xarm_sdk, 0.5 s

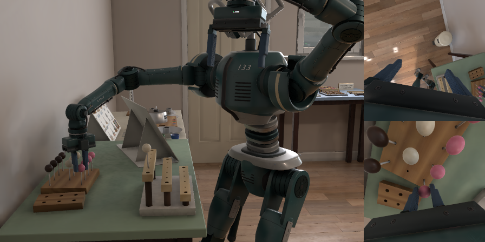R 550 -351 95, 0 0 -100, -100 -8 0, 28. L 451 352 508, 20 8 -98, 42 -91 1, 110. Base. Camera 1102 1010 567, -59 -78 -21, -80 60 -2
right.set_servo_cartesian([549.7, -351.1, 95.4, 179.9, -0.1, -85.3])
right.set_gripper_position(217)
left.set_servo_cartesian([451.4, 351.7, 507.9, 179.5, -12.3, 25.1])
left.set_gripper_position(850)
base.move(0.0, 0.0, 0.0)

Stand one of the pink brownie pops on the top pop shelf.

right.set_servo_cartesian([549.3, -350.4, 121.8, 179.9, 0.0, -85.3])
right.set_gripper_position(205)
base.move(-0.2, 0.0, 0.0)
